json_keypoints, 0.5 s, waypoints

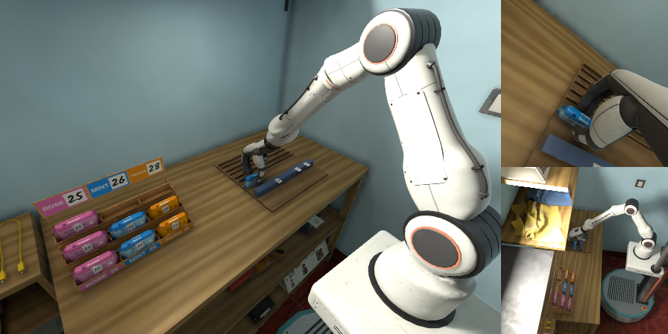R 683 -24 875, -7 -2 -100, 99 7 -7, 32, tips 22 40 176, 34 93 178, 9 93 177, -14 57 92, -31 56 83. Base. Camera 56 459 1493, 65 -48 -59, -57 -82 4
{"arm": {"points": [691.6, -21.9, 994.3, 657.1, -25.8, 876.6, 708.8, -22.0, 872.8], "thumb": [21.6, 39.5, 176.4], "index": [33.9, 92.8, 178.0], "middle": [9.4, 92.8, 177.5], "ring": [-14.1, 57.5, 91.7], "little": [-30.5, 55.5, 83.0]}, "base": [0.0, 0.0, 0.000]}

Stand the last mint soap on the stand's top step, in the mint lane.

{"arm": {"points": [684.7, -28.2, 993.7, 656.4, -25.9, 874.2, 708.0, -20.0, 873.4], "thumb": [21.3, 39.7, 176.4], "index": [33.8, 92.1, 177.9], "middle": [9.3, 92.9, 177.5], "ring": [-14.2, 57.3, 94.0], "little": [-30.2, 55.7, 83.7]}, "base": [0.0, -0.1, 0.000]}
